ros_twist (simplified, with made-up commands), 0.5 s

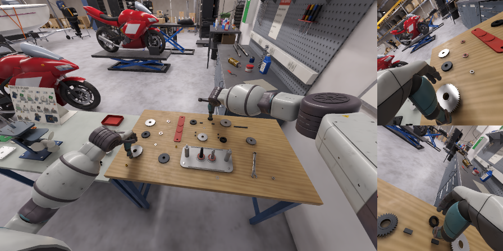R 921 -66 64, -1 -1 -100, 99 -10 -1, 46, tips 21 25 153, 33 91 155, 9 92 154. L 560 401 51, 1 0 -100, -96 -29 -1, 98, tips 21 1 153, 34 -117 154, 9 -117 154. Base. Camera 158 11 670, 71 9 -70, 12 -99 0

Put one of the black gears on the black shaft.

right_twist: {linear: {x: 0.011, y: 0.000, z: -0.013}, angular: {x: 0.00, y: 0.00, z: 0.00}}
right_gripper: {position: 0.046}
right_thumb: {thumb_x: 0.000, thumb_y: 0.000, thumb_z: 0.000}
right_index: {index_x: 0.000, index_y: 0.000, index_z: 0.000}
right_middle: {middle_x: 0.000, middle_y: 0.000, middle_z: 0.000}
left_twist: {linear: {x: 0.000, y: 0.000, z: 0.000}, angular: {x: 0.00, y: 0.00, z: 0.00}}
left_gripper: {position: 0.098}
left_thumb: {thumb_x: 0.000, thumb_y: 0.000, thumb_z: 0.000}
left_index: {index_x: 0.000, index_y: 0.000, index_z: 0.000}
left_middle: {middle_x: 0.000, middle_y: 0.000, middle_z: 0.000}
cmd_vel: {linear: {x: 0.000, y: 0.000}, angular: {z: 0.000}}
